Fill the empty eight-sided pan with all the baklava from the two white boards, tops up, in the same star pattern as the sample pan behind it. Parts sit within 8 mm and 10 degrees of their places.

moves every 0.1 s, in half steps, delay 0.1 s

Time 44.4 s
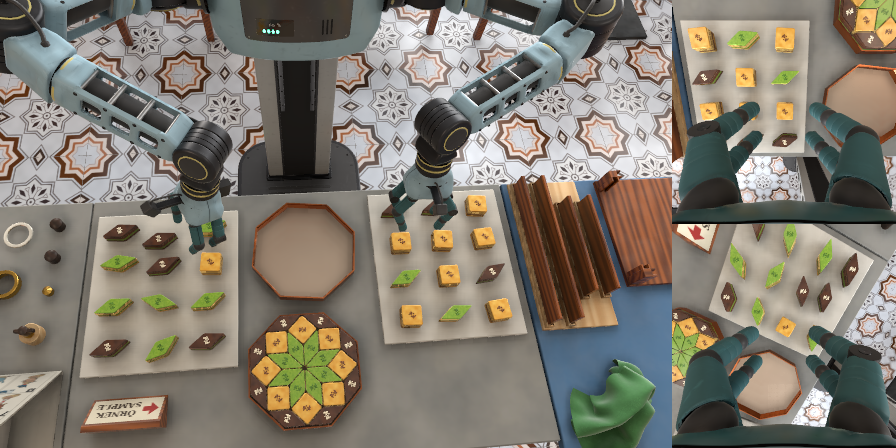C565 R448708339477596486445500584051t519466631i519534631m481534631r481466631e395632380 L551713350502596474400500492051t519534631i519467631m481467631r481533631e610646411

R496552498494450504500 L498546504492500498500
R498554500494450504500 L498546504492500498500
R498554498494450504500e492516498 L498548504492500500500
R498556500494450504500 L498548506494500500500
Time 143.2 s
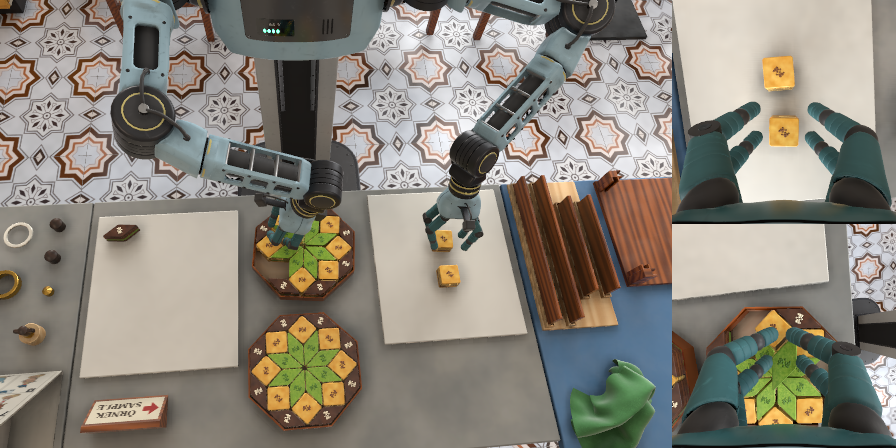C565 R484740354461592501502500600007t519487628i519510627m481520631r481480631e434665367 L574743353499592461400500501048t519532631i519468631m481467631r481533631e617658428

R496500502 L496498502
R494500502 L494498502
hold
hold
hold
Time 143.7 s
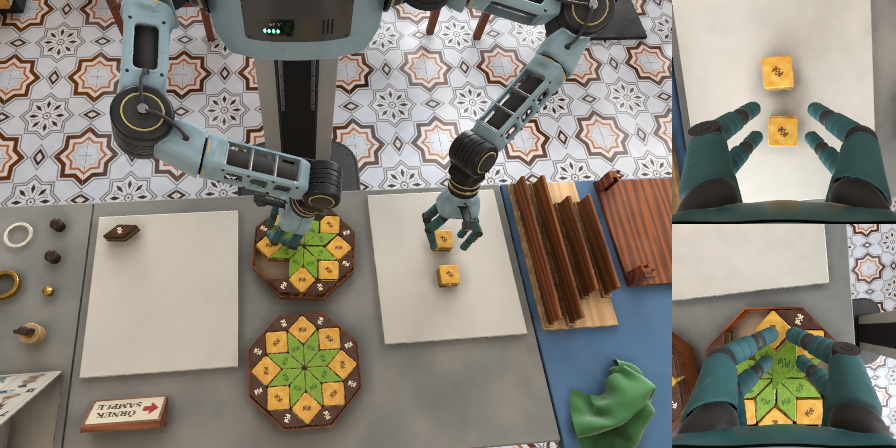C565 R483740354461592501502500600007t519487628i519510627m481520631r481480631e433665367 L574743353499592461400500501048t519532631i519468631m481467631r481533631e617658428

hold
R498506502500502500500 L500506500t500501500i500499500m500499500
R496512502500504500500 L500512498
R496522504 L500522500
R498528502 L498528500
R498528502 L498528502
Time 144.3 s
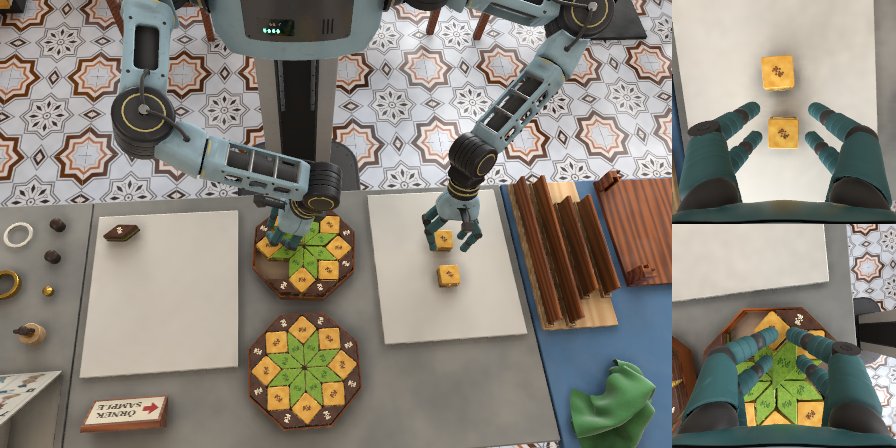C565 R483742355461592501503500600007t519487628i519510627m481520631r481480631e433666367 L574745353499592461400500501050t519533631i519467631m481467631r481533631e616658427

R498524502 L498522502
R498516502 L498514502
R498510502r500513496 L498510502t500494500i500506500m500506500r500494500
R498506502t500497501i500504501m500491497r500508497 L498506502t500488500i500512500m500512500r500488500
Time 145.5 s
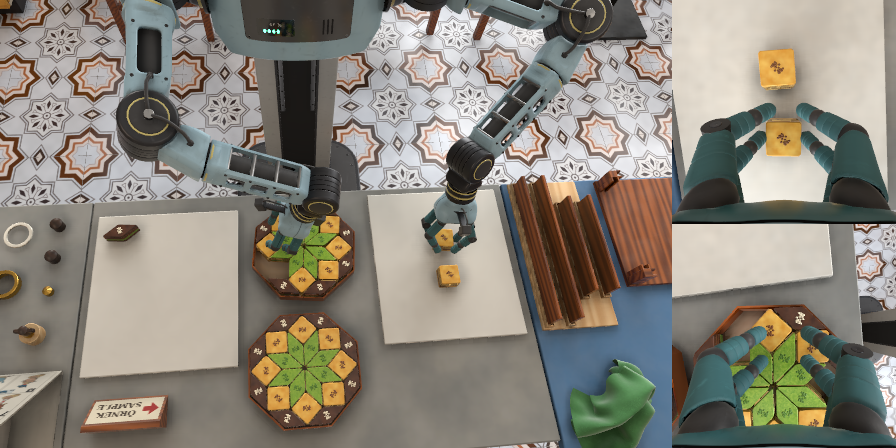C565 R483745355461592501504500600035t519474631i519525631m481527631r481473631e434668367 L574747353499592461400500501019t519520629i519485628m481473631r481527631e616659426

R450478502 L460456507500488498500
R414490503 L428470513500480500500e486494452
R384494504502498500500 L405480517500472500500
R366496505 L389488520500468500500
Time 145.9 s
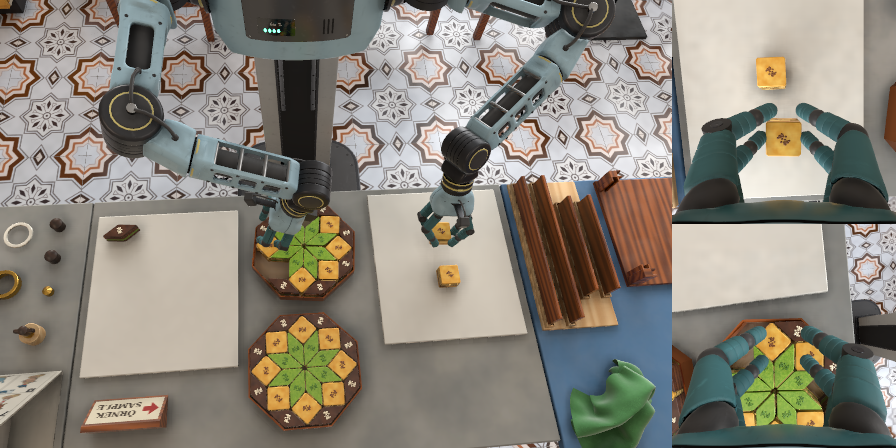C565 R477741355461592501504500600035t519474631i519525631m481526631r481474631e427665367 L569740354501592461400500496018t519520629i519485628m481473631r481526631e616658425

R358496507 L383492522500466500500
R356498507500498502500 L381494522498464500500
R356498507 L381494524498464500500e426522387
R356500507500498502500 L379496524500464500500e412526387
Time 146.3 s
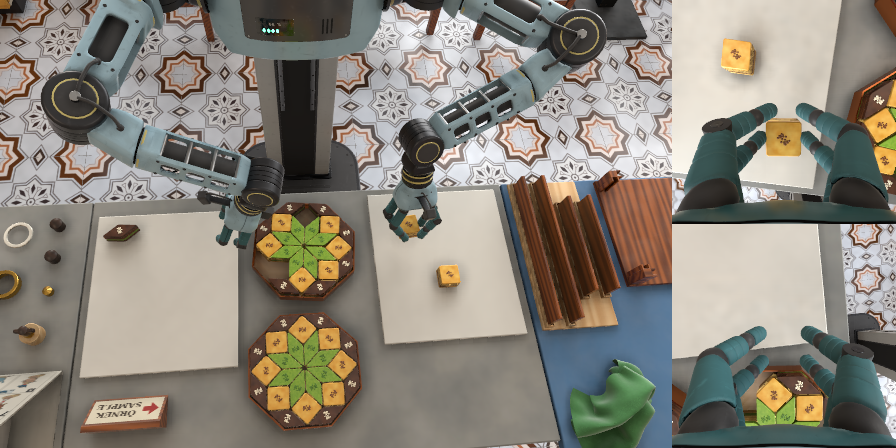C565 R455740355462592501502500600035t519474631i519525631m481526631r481474631e407661371 L551739356509592462403500477018t519520629i519486628m481473631r481526631e609660410

R356500507 L379498524500464500500e400530394
R356502507 L379500524500464500500e390536404
R356504509502498502500 L381500526500464500500e383538416
R358504507 L381500526500466500500
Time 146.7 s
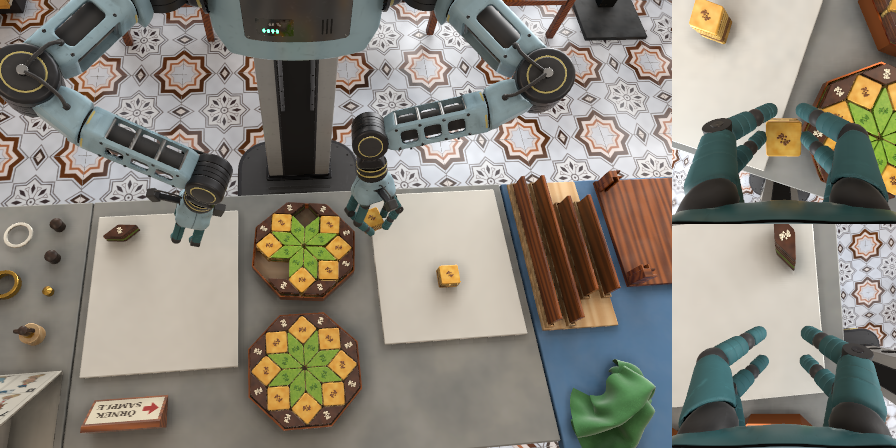C565 R432741356461592500501500600035t519474631i519525631m481526631r481474631e388658381 L532739360517592465409500458018t519520629i519486628m481473631r481526631e594664392

R360506507500498502500 L381502526500466500500
R360506507500498502500 L383504526500466500500
R368506507 L389506524500468502500
R392506508500498502500 L409504519498474502500
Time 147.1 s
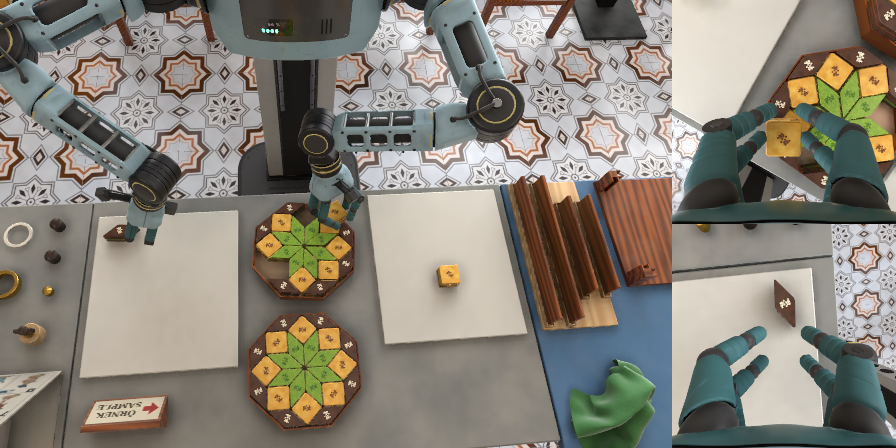C565 R409742356462592500500500600035t519474631i519525631m481526631r481474631e375657396 L513739364524592469419501441018t519520629i519486628m481473631r481526631e574671381

R422504507 L435502516498480502500
R456502504 L464500511
R480500503 L486500507
hold
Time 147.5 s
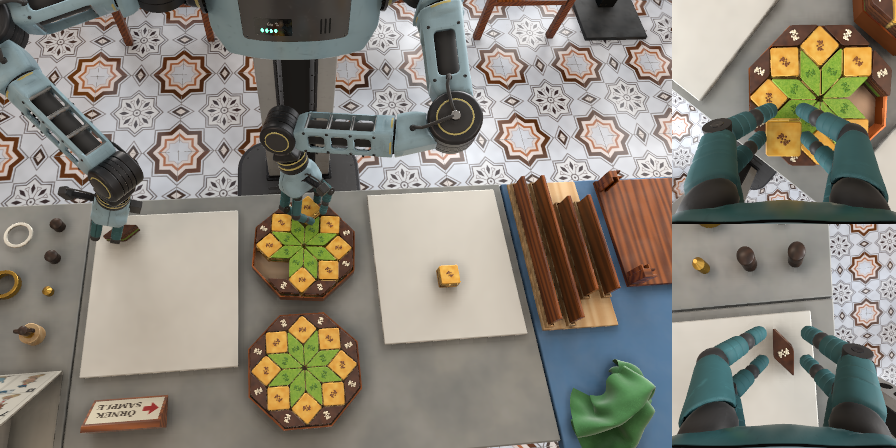C565 R394743357461592500500499600035t519474631i519525631m481526631r481474631e369657407 L500740366527592472428500431018t519520629i519486628m481473631r481526631e560675379

hold
hold
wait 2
R504496502 L504500502
hold
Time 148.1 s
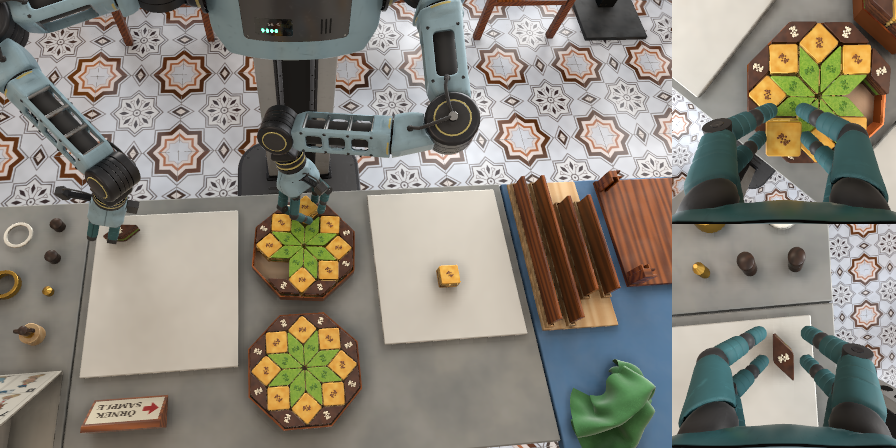C565 R393743357461592500500499600035t519474631i519525631m481526631r481474631e369657407 L499740366527592472428500431018t519520629i519486628m481473631r481526631e560676379

hold
R504498502
hold
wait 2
R502506502t500499500i500502500m500501500r500499500 L502504502500496500500
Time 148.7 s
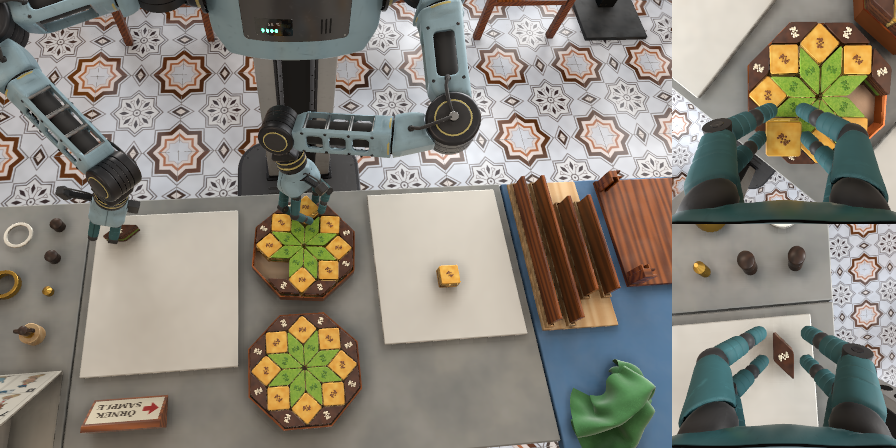C565 R393743357461592500499500600035t519474631i519525631m481526631r481474631e369657407 L500740366527592472428500431018t519520629i519486628m481473631r481526631e560676379

R502514500498498500500 L500510504500492500500
R500522500 L500520504
R500526500e505498486 L500528504
R500526502500500500500 L502528502500498500500
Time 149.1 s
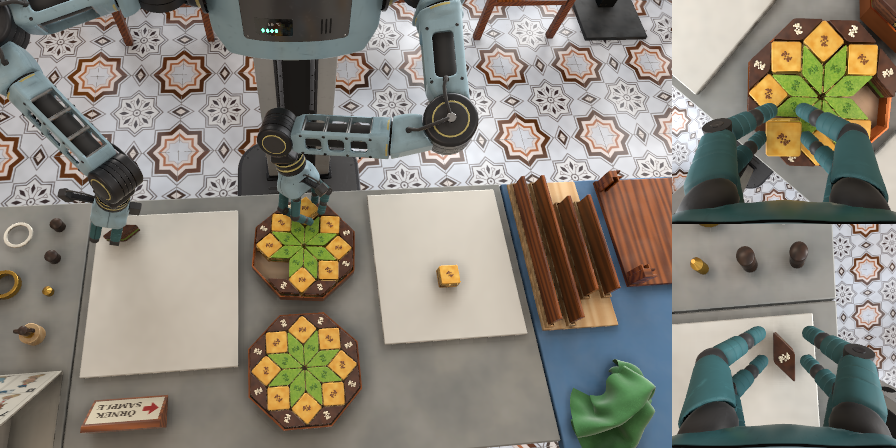C565 R393745357461592499499500600038t519473631i519527631m481527631r481473631e369657406 L499742367528592473430500428018t519520629i519486628m481473631r481526631e559677379

R502522502 L502524502
R502516504 L502516502
R502510502t500506500i500495500m500494500r500506500 L500510502m500512497r500488497
Rt500512500i500489500m500488500r500512500 L500506502t500503501i500495501m500508498r500492498
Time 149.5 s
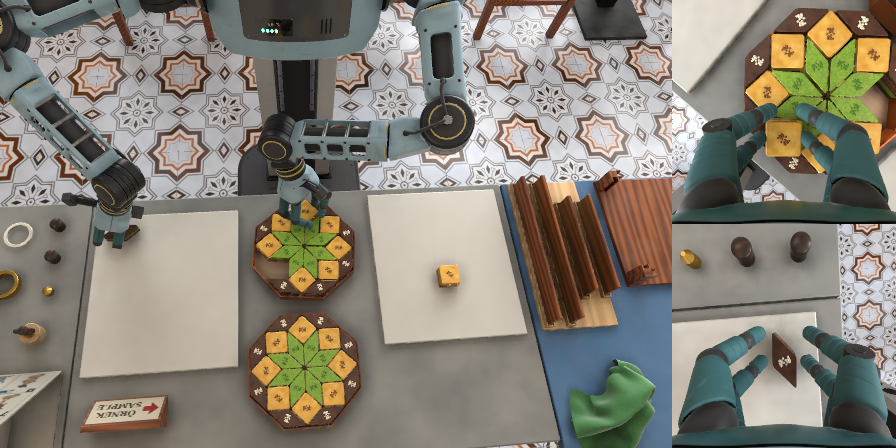C565 R393749357461592500499500600038t519473631i519527631m481527631r481473631e370657404 L500746367529592473431500428018t519520629i519486628m481473631r481526631e559678380

R500504502i500489500m500488500 L500504502t500509502i500488503m500501500r500500499
Rt500502500i500497500m500496499r500504499 L502502502t500512502i500483503m500495500r500505500
R502500502t500501499i500496498m500493497r500507497 Lt500510501m500495500r500506500
R502492502t500503498i500493497m500488495r500513495 L502494502i500491501m500494500r500505500
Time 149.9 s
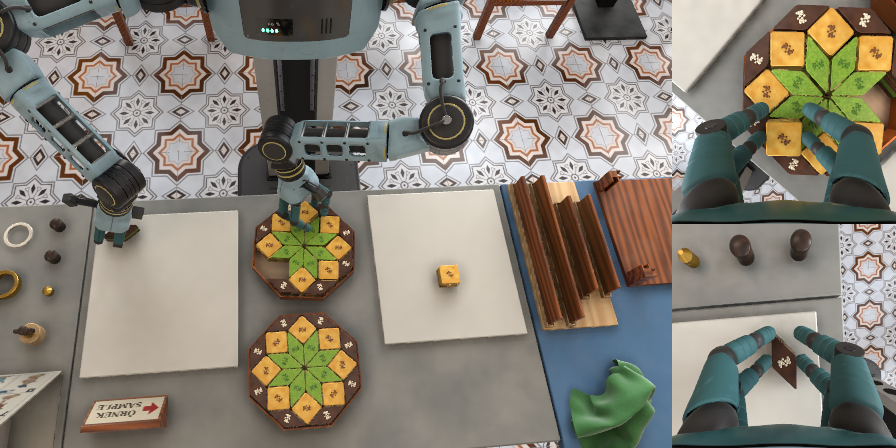C565 R393750357461592500499500600019t519483631i519518631m481521632r481479632e370658404 L499747367528592473431500428039t519529631i519474630m481471631r481529631e558679380

R502480502t500505497i500491496m500487495 L502484502r500504500
R502462502r500513495 L502470502m500498500
R504450502t500501499i500497499 L504462502r500500501
R516448499500492500500 L516468495500504500500m500501500
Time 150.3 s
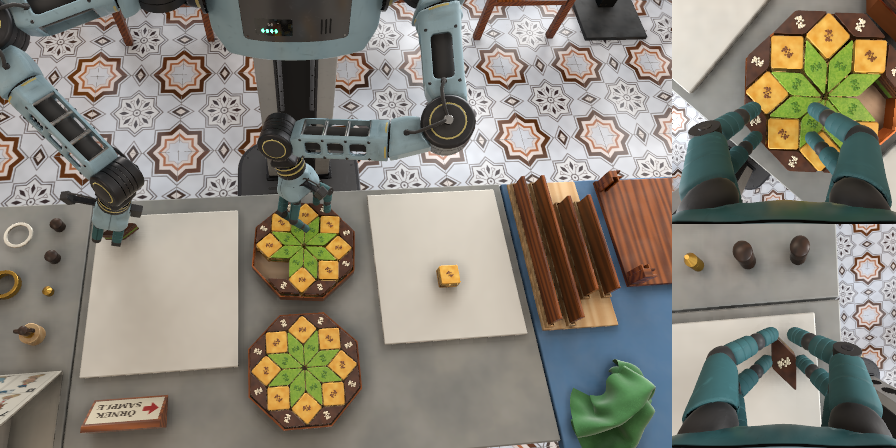C565 R393746357461592500499500600007t519487628i519511627m481520631r481480631e370657405 L500744367528592473431500428048t519532631i519468631m481467631r481533631e559678380

R530456495500484500500 L532480489500508500500
R552470488500470500500 L553490478500514500500
R571482481500460500500 L571496469500518500500
R583490479500454500500 L583496465500522500500
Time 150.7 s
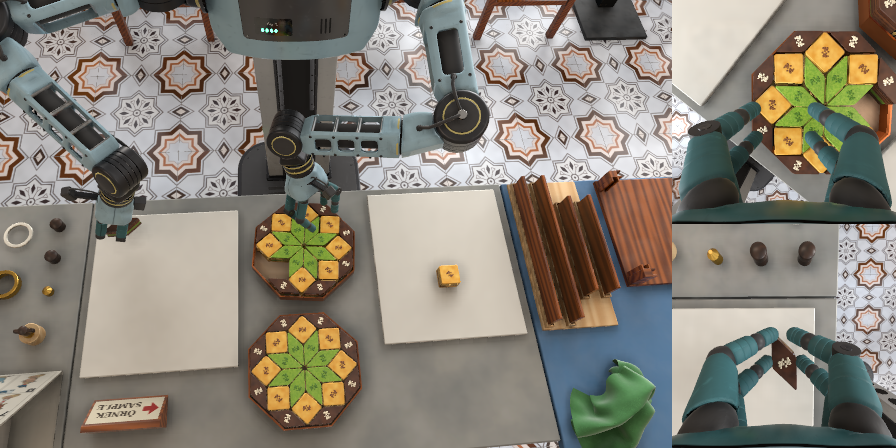C565 R399740355462592495488500599007t519487628i519510627m481521631r481480631e369656406 L505741364527592472427500432048t519532631i519468631m481467631r481533631e564675379

R589494481500450500500 L589496463500522500500
R591494481500450500500 L589496463500524500500
R591494481500448500500e536496445 L589496463500524500500
R591496481500448500500e538492445 L589498463500524500500
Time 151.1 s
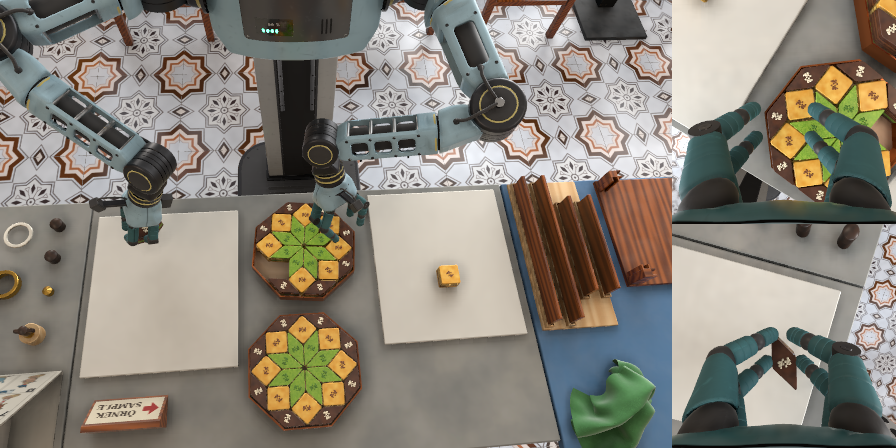C565 R413739351464592485462500592007t519487628i519510627m481521631r481480631e374656398 L518741358523592468419500442048t519532631i519468631m481467631r481533631e578670383

R591496481500448498500e542494446 L591498463500524500500
R591496481500450498500e544496448 L591500463500522500500
R591496481498450498500e546496450 L589498463500522500500
R591498481498450498500 L589500465500524498500
